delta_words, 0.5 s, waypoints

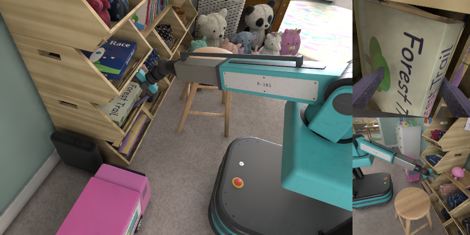R -199 817 875, -72 68 -11, 69 70 -20, 104. Camera 1157, 5 73 68, 100 -7 0

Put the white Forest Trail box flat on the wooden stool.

R right 2 up 29 near 1 tipaway 4 tipleft 15
